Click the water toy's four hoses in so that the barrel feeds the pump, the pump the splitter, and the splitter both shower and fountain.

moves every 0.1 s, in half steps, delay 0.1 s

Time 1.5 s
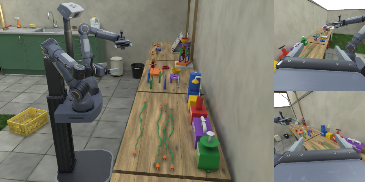C523 R465613604571509569569505428110e370586616 L477611718519512402402508482110e393582758

hold
B503497498
B509489494
L502500497 B518478489
R505502494 B526467484
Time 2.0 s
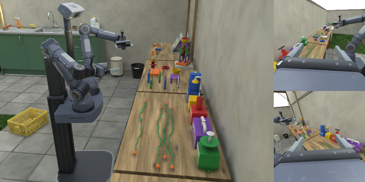C523 R467612599573509568568504427110e373586612 L481611713517511402402509484110e398582753

B532460481
B536454478
B537454477
B536454477
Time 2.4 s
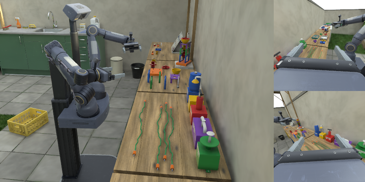C523 R477613574577509563563505423110e384586594 L499611686510512401401508491110e418582734

B533459479
B528466482
B520476488
B511486493
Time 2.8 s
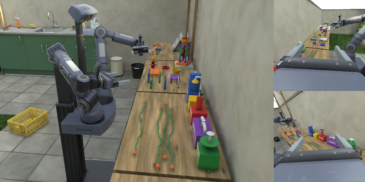C523 R484613554580509559559505419110e392586580 L512611665505512401400508496110e434582717

hold
hold
hold
hold
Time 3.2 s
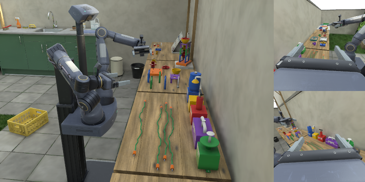C523 R484612554580509559559505419110e392586579 L512611665505512401400509496110e435582716

hold
hold
hold
R515518496496508505460 L513518492503488502460
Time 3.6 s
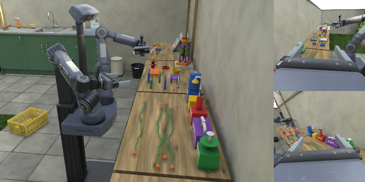C523 R484613553580509559559505419110e392586579 L512611664505512401400508496110e435582716

R531540491493516510460 L528534478509476504460
R544556487491526513460 L534534456513464507460
R548562485490534517460 L536526437515454511460
R550566485489536522460 L536530432515448513460
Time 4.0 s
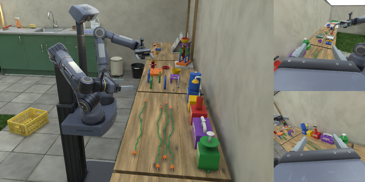C523 R493624551588520543543505410077e393585581 L519618655528521406404504472076e428583716

R550564482491536523463 L539540442515448513464
R552566483492538521500 L547556465514448515500
R550566482494538523500 L550566492511448515500
R547566482496536522500 L549572511509448514500
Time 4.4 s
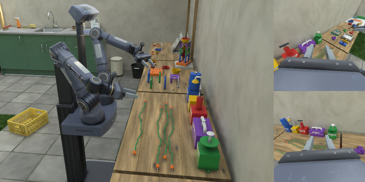C523 R504638547591537516516504401040e395584582 L529629647558534426421499438040e426584717

R544562483498536520500 L545572520508450513500
R531546488497528515500 L533554519505464511500
R520528492499518509500 L521536515503476510500
R515520496501514506500 L512526514503482507500e523502509
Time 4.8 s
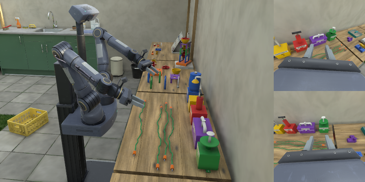C523 R512648544588548498496503400040e400582578 L537641650573543446442496419040e433583717

R512520497500512507500 L510524510502484504500e526504516
R512520497500512507500 L511524508502484504500e527502510
R513518495501512506500 L513524512501482506500e526498499
R523530492501518508500 L520536517501474508500
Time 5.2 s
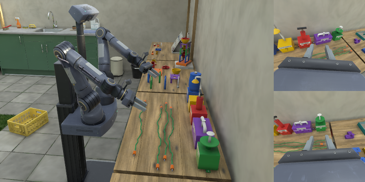C523 R515653543585552490486503401040e404581575 L540646653577546456453495412040e438583719

R534548487502530514500 L532558528502460511500
R542562486503538517500e571504425 L538572537503450512500
R543566484504540515500 L538574540501448513500
R542564486505540513500 L535572540501448513500
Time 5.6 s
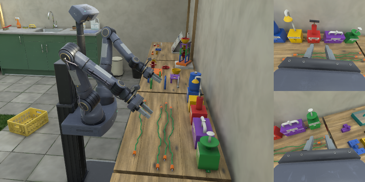C523 R524666540573561471461503408040e419582561 L547661660583554484485493401040e453581710

R539562486505540513500 L534572542499446512500
R537562487505540511500 L532570541500448510500
R535564488506542509500 L531570542500448510500e580518430
R535564488505542506500 L530570544497446510500e580524430
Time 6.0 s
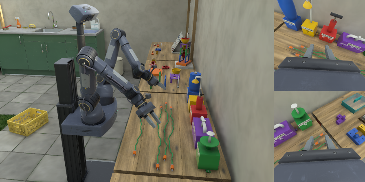C523 R533680537556569454435502424040e444586553 L555677669578561516526493404040e471584696

R535564488505542506500 L528570543497446510500e578532436
R534564490504542505500 L528572543499446509500
R533566492504542505500 L528572540497446508500
R533566492503542502500 L525570540497446508500
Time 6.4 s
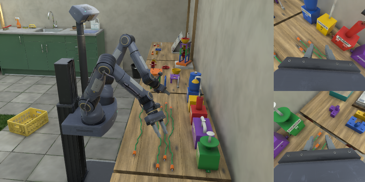C523 R541694535536573442414501449040e467596552 L562693678561566544562495422040e489592683

R531566491502542501500 L525570540497448508500
R530566492502542501500 L525570538495448506500
R529566494502544501500 L527572534495446506500
R526560494500542500500 L523564529495448506500
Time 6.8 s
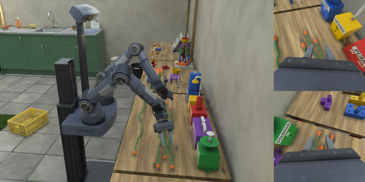C523 R548709533514574434402500479040e487610554 L568708686535571562588497453040e504607677

R521552495500542500500 L517556524496448505500
R514538498500534500500 L511542515495456504500
R508526499500524500500 L506530509496468502500
R503514500500514500500 L503516507497482500500
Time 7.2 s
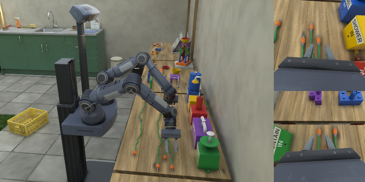C523 R552719532497574433400500505040e497623557 L571719689510573567599500485040e514622675

R500504500500506500500 L500504503500494500500
hold
L498498499500500500500
hold
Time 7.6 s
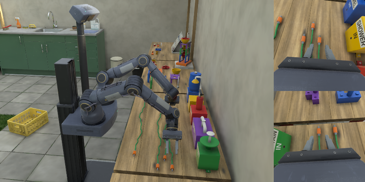C523 R552720532495574433400500508040e498624557 L571720689508574567599500488040e514623675

hold
hold
L499498502
R497496500 L498496503
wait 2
R498502499498500499494 L499504504500500500494
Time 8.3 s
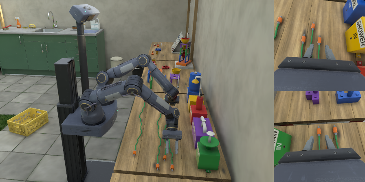C523 R552719532495574433400500508040e498624557 L571719690508574567599500488040e514623676

R497524480498502499500 L502526521
R498548462500504500500 L505548541
R498554454499506502500 L505554548
R499546460500506500500 L505548541
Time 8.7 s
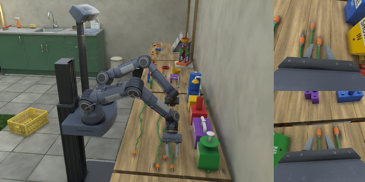C523 R552726526493574433401500510036e500631555 L573726695508574567599500488034e517628678

R497532470 L503534530
R495522479 L499522522
R497510490 L499508512
R500500497498500499500
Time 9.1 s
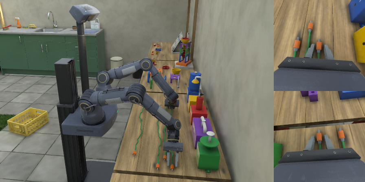C523 R552733520492574433401500512034e501635553 L573733701508574567599500488034e519632680

L499498502
R499498502500500500466 L497498500500500500466
hold
hold
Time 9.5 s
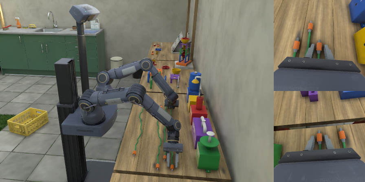C523 R552733520492574433401500512034e501635553 L573733701508574567599500488034e519632680

hold
hold
hold
hold
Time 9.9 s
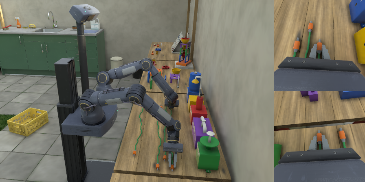C523 R552733520492574433401500512016e501635553 L573733701508574567599500488016e519632680

hold
R499480512 L500494500
R502460524500498500500 L500488500
R510450544500488500500 L502482501498510499500
R515452565500476500500 L503480502498524499500
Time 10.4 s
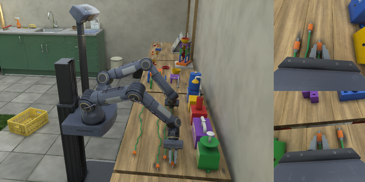C523 R553727525494574433400500508016e499630555 L574731701510574567599500485016e518630680

R521458584500464500500 L508478503500538500500
R526466595500454500500 L513476502500548500500
R528476599500450500500 L516476504500550500500
R529484604500446500500 L520480507501552498500
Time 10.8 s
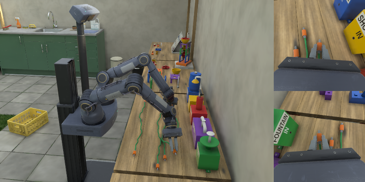C523 R559720545516573434403500476016e498621562 L577726702531574560589500454016e514620683

R527490603500448500500 L521488508500552497500
R527494603500448500500 L524494508500552500500
R526496605501450498500 L526498509500550500500
R526498605501450498500 L527500507500550500500
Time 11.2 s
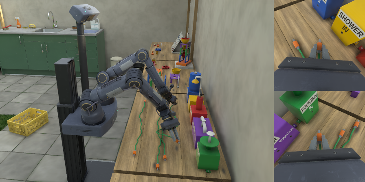C523 R565718568541573445420500440016e498617569 L582725704552573544564500423016e511615687

R525502606500448500500 L526500501500552500500
R525504606500448500500 L524500500500552500500
R523510608500448500500 L527498497498552499500
R523514605501448498500 L526498494498552499500
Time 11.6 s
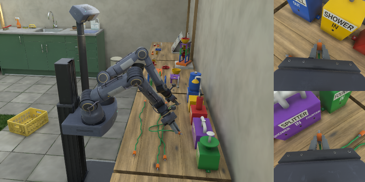C523 R571720591558573465449499414016e499618575 L588726704565574520530500405016e510615699

R528522601501448498500 L527498493498554499500
R534526593501450498500 L527498490501552498500
R541522566500460500500 L522496494501540498500
R543512536500474500500 L515494493500526497500
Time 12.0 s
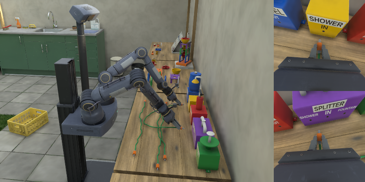C523 R578725611567573488482499402016e503624579 L594726703568574496495500400016e508620716

R536504511501486498500 L509496494498514499500
R523500502 L505498496
R510498497
hold
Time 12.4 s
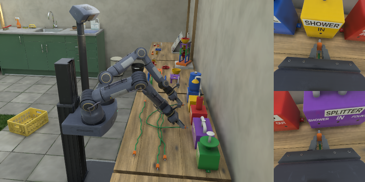C523 R584726613568573492489500401016e505626580 L596726702568573492489499401016e507622719

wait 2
R500498497
R498498496
R498500496 L500496497
hold
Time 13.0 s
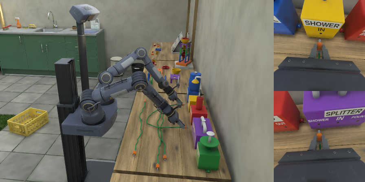C523 R584726612568573492489500401016e505626579 L596726702568573492489499401016e508622719

hold
hold
R510498497499500502500 L510498497503502500500
R522496496500502503500 L519498494
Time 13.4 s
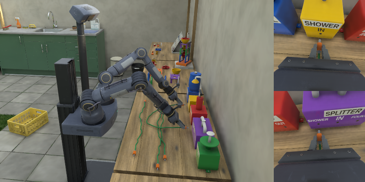C523 R585726612568573492489500401016e505627580 L596726702568573492489499401016e508622718

R525498496 L523498492
R520498497 L521496495
R517498497 L517496497
R515498496 L514498498
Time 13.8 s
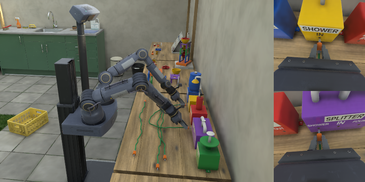C523 R590726612567574491488500401016e506629580 L601725701568573492488500401016e510623714

R516498494 L517498497
R519498494500500497500 L520496497500500497500
R524496490499500494500 L526496494501500496500
R530496489499500494500 L533494495500500493500
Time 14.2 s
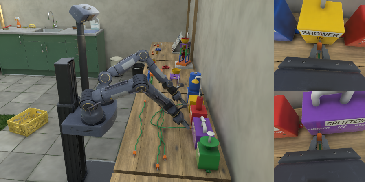C523 R593726611567573492488500401016e507631581 L604726700568573492488500401016e512625712

R532496486497502493500 L536492494501500491500
R539494484497502490500 L543492492500500490500
R536494484 L545490493
R537494482 L540490492501500488500
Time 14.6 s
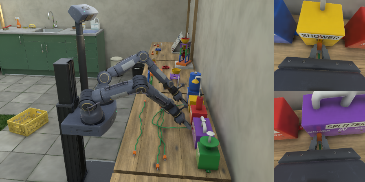C523 R595726611568573492488500401016e507633581 L606726700568573492488500401016e513626710

R539494484
R536494484 L537490492
R523496489500502493500 L525494496500500493500
R509496494500502497500 L511496498500500497500
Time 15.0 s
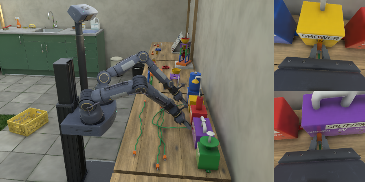C523 R595726611567573492489500401016e507633580 L606726700568573492488501401016e513626710

R500498497498502499500 L502498497498500499500
R494498498500502500500 L497498498500500500500
R494498498 L497500498
hold
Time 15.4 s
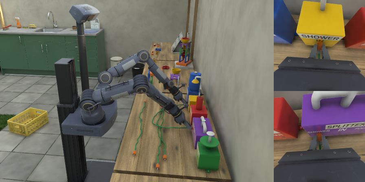C523 R595726611567574492488500401016e507632580 L606725700567574492488501401016e513625711

hold
L496496499 B500500500
L496496499
hold
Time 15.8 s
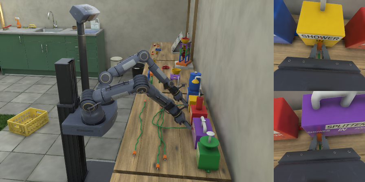C523 R595726611567574492488500401016e507631580 L606725700567573492488501401016e513625711

hold
R494498498499500502513 L497496498500500500513
hold
hold
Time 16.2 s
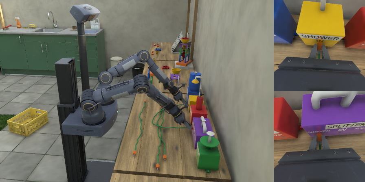C523 R595726611567574492489500401016e507631580 L606725700567574492488501401016e513625711

hold
hold
hold
R493494500500500500511 L496498502500500500511
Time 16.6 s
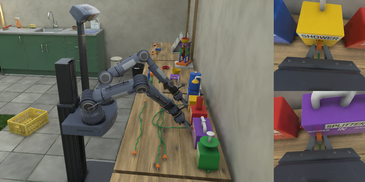C523 R594726611567574492488500401029e507631580 L606725700567574492488501401029e513624711

R476478500 L489494502
R459464495500504500500 L482486502500496497500
R447460481500514503500 L476478502499488494500
R439464468501526506500 L474476506500476490500
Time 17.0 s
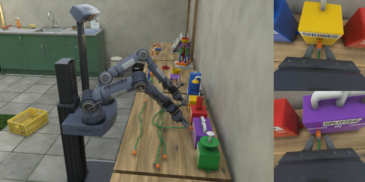C523 R587719609566575489484500401040e503623579 L602723701569572495492500400040e510621712

R437474457503538507500 L473478507500464483500
R437480450503548510500 L467480511501458481500
R438486443505552511500 L463480513503454482500
R440490440504550508500 L462482515504454484500
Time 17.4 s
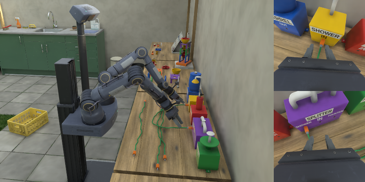C523 R574715599554579471453500412040e499616577 L596719703576563517521500402040e509617709

R441494435503552507500 L458488514505452486500
R443498439504552505500 L457490516505452489500
R444500438503550502500 L457492516505452494500
R444500438500550503500 L453496513502450497500
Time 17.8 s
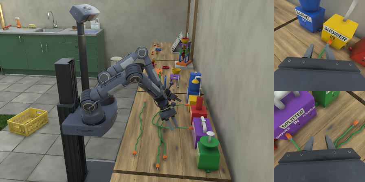C523 R562714586538581456423500436040e496613574 L587717707570556545554500416040e511616700

R444502438499552502500 L452500512500450500500
R443504439496550499500 L453502511496452505500e508506469
R443506439494550498500 L451502509493452507500e507506480
R444508440494550498500 L453504508490452507500
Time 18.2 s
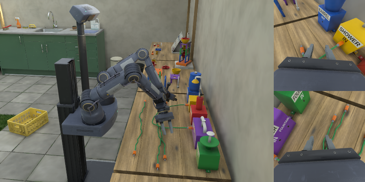C523 R549715572518580443405500469040e495612573 L577717709547559566581500442040e512617694

R443510442493550500500 L450508508487454508500
R446512444491550499500 L452508505484454508500
R452510453490548500500 L458506504481454506500
R459510461492544501500 L464506502482458504500
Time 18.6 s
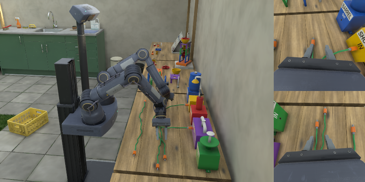C523 R538718560495576435400500507040e497614571 L567719710519569570596500473040e513618697

R470508473492534501500 L474504501486470502500
R482504484494522501500 L483502500492482501500
R490500493
hold
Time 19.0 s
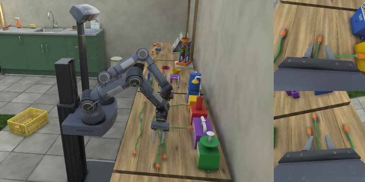C523 R534719556483574434403500525040e498617570 L563720710508574567599500489040e512619699

L497500500500500500500
hold
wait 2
R499498502 L499498502
hold
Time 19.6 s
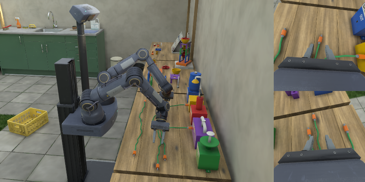C523 R534719556483574434403500524040e498617570 L563720711508574567599500489040e513619699

R499500502
hold
hold
R520504490500492500494 L504524522500510500494
